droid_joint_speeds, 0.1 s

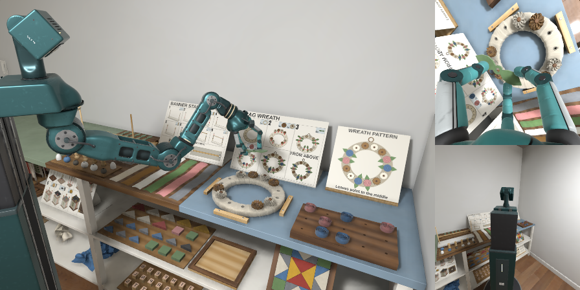R joints -6 60 84 -22 -87 -165, 711 -2 1078, 32 -12 -94, -88 33 -34, 45, tips 0 -47 153, 20 11 156, -19 11 155. Torso joints 586. Base. Camera 210 -974 1535, 33 86 -38, 93 -36 0

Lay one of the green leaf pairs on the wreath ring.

[-0.01, 0.00, 0.01, -0.01, -0.01, 0.00, 0.80, 0.000, 0.000, 0.000, 0.000, 0.000, 0.000, 0.000, 0.000, 0.000, 0.000, 0.056, 0.000, -0.18]
